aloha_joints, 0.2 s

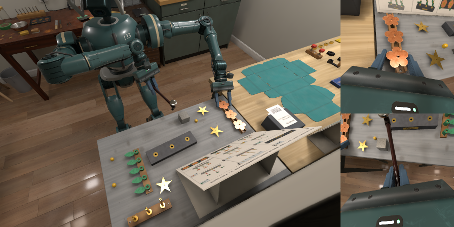R joints 109 5 -91 110 -103 83 89, 394 91 145, 49 17 -85, 31 -95 0, 13. L joints 25 88 -43 104 -91 18 -8, 517 426 17, 78 -25 -57, -32 -95 -2, 55. Torso joints 287. Base. Camera 934 -53 694, -56 23 -79, 40 92 -2
[0.437, 1.532, -0.754, 1.809, -1.589, 0.308, -0.132, 0.50, 1.906, 0.094, -1.582, 1.918, -1.799, 1.448, 1.553, 0.12, 0.287, 0.000, 0.000, 0.000]

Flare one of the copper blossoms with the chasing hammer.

[0.436, 1.524, -0.757, 1.804, -1.603, 0.314, -0.128, 0.64, 1.907, 0.093, -1.581, 1.918, -1.801, 1.448, 1.555, 0.00, 0.287, 0.000, 0.000, 0.000]
